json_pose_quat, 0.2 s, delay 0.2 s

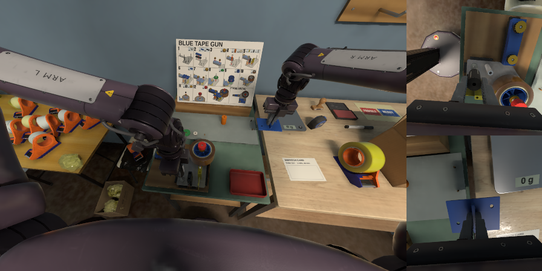R 583 -256 979, 0 0 -100, 0 -100 0, 5. L 314 112 992, 0 0 -100, 100 0 0, 27. Base. Head 6 53. Camera 130 7 1438, 60 6 -80, 10 -100 0
{"right": {"position": [0.583, -0.256, 0.979], "rotation": [0.000, 1.000, 0.001, 0.001], "gripper": 0.005}, "left": {"position": [0.314, 0.112, 0.992], "rotation": [0.000, -0.708, -0.706, 0.000], "gripper": 0.027}, "base": [0.000, 0.000, 0.000], "head": [0.099, 0.918]}

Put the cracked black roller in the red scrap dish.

{"right": {"rotation": [0.000, 1.000, 0.000, 0.002], "gripper": 0.000}, "left": {"position": [0.317, 0.075, 1.025], "rotation": [0.001, -0.707, -0.707, 0.001], "gripper": 0.017}, "head": [0.101, 0.918]}
